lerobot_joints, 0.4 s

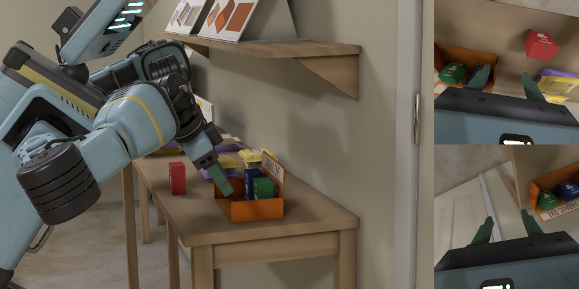R joints -5 89 65 142 90 -79 59, 414 -333 129, 52 16 -84, 4 98 21, 60. L joints 146 19 -90 119 91 -88 96, 435 20 111, 31 -3 -95, 7 100 -1, 68. Torso joints 269. Base. Camera 116 -1609 461, 22 96 -20, 97 -23 -3
{"right_j1.pos": -4.8, "right_j2.pos": 88.7, "right_j3.pos": 64.8, "right_j4.pos": 142.2, "right_j5.pos": 89.7, "right_j6.pos": -78.9, "right_j7.pos": 59.0, "right_grip.pos": 55, "left_j1.pos": 145.6, "left_j2.pos": 19.1, "left_j3.pos": -90.1, "left_j4.pos": 119.0, "left_j5.pos": 91.5, "left_j6.pos": -88.1, "left_j7.pos": 96.2, "left_grip.pos": 62, "t1.pos": 269.4, "forward.pos": 0.0, "left.pos": 0.0, "turn_left.pos": 0.0}

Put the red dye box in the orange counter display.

{"right_j1.pos": -5.0, "right_j2.pos": 88.7, "right_j3.pos": 64.6, "right_j4.pos": 142.2, "right_j5.pos": 89.5, "right_j6.pos": -78.8, "right_j7.pos": 58.9, "right_grip.pos": 55, "left_j1.pos": 146.8, "left_j2.pos": 29.4, "left_j3.pos": -87.9, "left_j4.pos": 132.6, "left_j5.pos": 96.8, "left_j6.pos": -89.3, "left_j7.pos": 99.5, "left_grip.pos": 62, "t1.pos": 270.3, "forward.pos": 0.0, "left.pos": 0.0, "turn_left.pos": 0.0}
